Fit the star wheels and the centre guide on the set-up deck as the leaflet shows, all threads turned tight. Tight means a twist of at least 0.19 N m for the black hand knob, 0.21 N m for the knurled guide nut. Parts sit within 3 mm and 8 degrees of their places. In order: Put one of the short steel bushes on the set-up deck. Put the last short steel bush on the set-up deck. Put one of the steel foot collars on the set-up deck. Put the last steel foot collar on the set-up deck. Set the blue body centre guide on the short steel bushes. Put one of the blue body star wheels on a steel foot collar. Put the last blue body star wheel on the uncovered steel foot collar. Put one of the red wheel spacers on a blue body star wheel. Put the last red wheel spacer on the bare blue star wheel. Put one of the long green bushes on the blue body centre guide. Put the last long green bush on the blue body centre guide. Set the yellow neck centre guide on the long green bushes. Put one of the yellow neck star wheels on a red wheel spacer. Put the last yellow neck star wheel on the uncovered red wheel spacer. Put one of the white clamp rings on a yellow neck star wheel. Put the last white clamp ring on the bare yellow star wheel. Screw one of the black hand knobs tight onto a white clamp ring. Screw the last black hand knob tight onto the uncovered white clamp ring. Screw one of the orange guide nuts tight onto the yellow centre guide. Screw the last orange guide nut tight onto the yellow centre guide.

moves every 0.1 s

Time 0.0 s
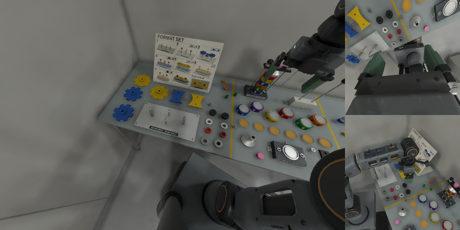C558 R590564320501600500583499445094e556533246

hold
R500498500
R500493500e500493500
R500486500e500485500
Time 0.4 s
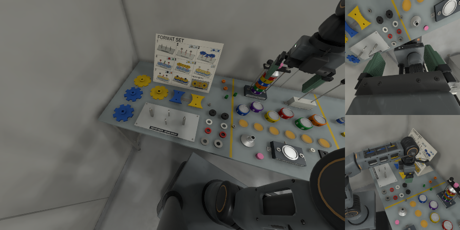C558 R590564320501600500583499445094e556534246

R500479500e500479500
R500474500e500478501
R500473500e500478501
R500477500e500478500
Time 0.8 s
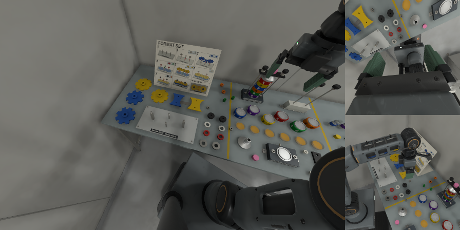C558 R590562320501600500583499445094e557534246

R500478500e500478500
R500478500e500478500
R500479500e500478500
R500479500e500478500
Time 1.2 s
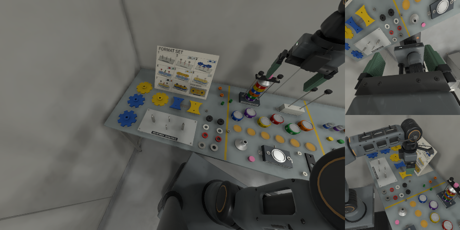C558 R590563320501600500583499445094e557534246

R500479500e500478500
R500478500e500478500
R500478500e500478500
R501481500e500478499
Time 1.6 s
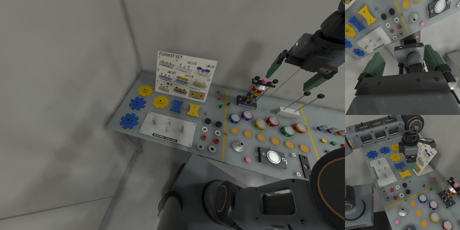C558 R590563320501600500583499445094e557534246

R501488500e499481499
hold
hold
hold
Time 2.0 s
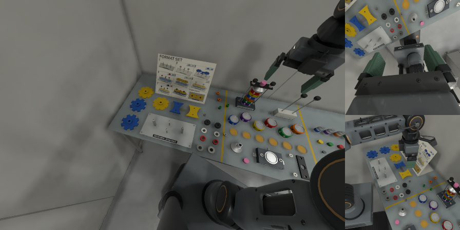C558 R590564320501600500583499445094e556533245

hold
hold
R500500501500491500460
R500502503500481500460
R501510505500467500460
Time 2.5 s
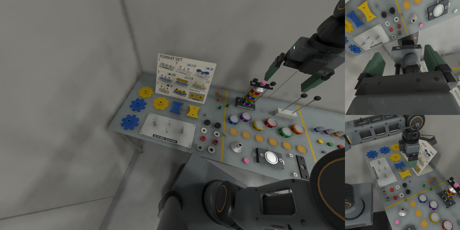C558 R590565321501600500590499456092e557533246

R501520507500457501460
R501534506500454501460
R501544505500460500461
R501550503500475500500
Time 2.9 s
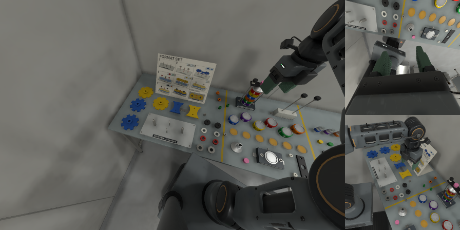C558 R590578323500600500599500515056e557533247

R501552503
R501554502
R500553501
R500553500
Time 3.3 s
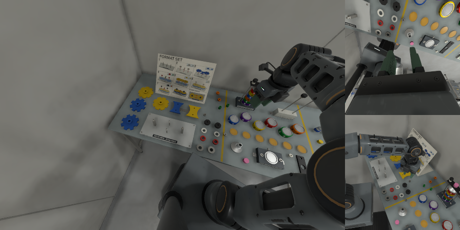C558 R591597324500600500597500523035e558534249

R500553500
R500553500
R500553500
R500554500
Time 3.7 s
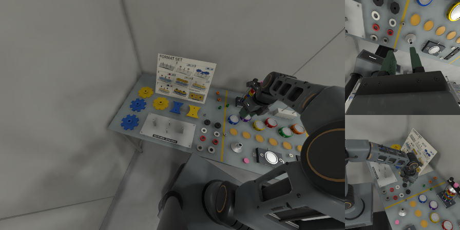C558 R591623325500600500597500523035e561535256

R500554499
R500554499
R500553500
R500553500
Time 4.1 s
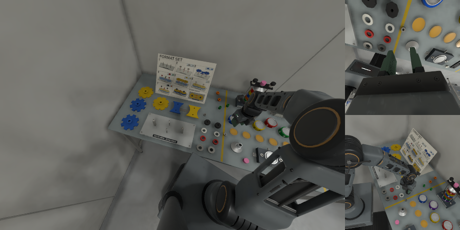C558 R591643324500600500597500523035e566540267

R500552499
R500549499
R500544500
R500532500
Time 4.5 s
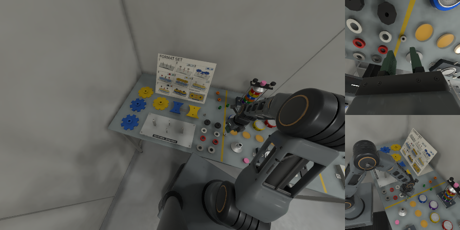C558 R591666324499600500597501523035e571548279

R500520500
R500509500
hold
hold
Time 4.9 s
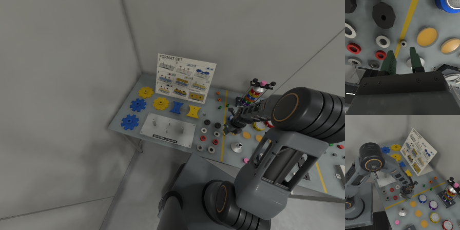C558 R591671325500600500597500523035e573551283

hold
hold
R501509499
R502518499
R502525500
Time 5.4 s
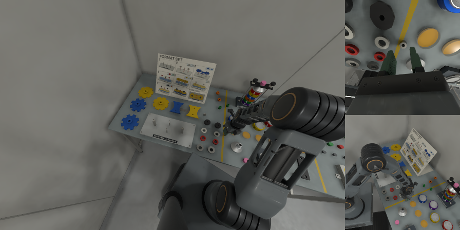C558 R591675324500600500597500523035e574553285

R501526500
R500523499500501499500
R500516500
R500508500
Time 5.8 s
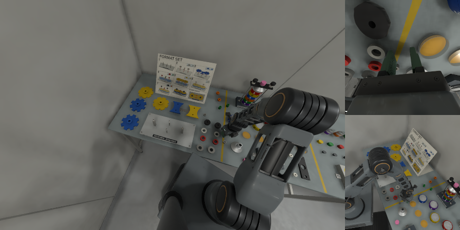C558 R591684324500600500598500522035e576559290

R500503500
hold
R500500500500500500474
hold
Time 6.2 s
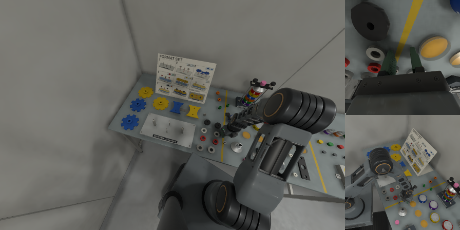C558 R591685324500600500598500522035e576560291

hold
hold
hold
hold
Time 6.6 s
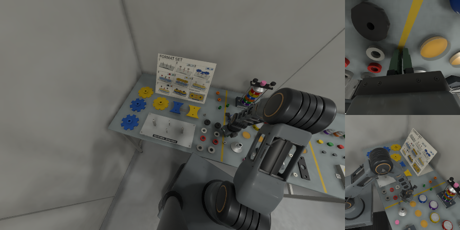C558 R591685324500600500598500522007e576560291

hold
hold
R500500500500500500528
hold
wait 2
